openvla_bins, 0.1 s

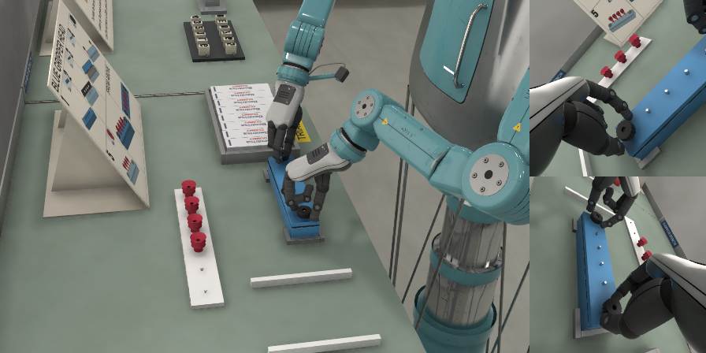R 36 -46 1454, -3 84 54, -47 47 -75, 11, tips 16 29 124, 16 65 125, 6 45 62. L 71 58 1296, -3 84 54, 100 -2 8, 6, tips -1 -33 124, 31 -63 125, 7 -45 69. Base. Camera 805, 3 -84 -54

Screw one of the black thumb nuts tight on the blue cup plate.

128 128 128 128 128 128 0 128 128 128 128 128 128 128 128 128 128 128 128 128 128 128 43 133 130 128 124 127 128 128 128 128 128 128 128
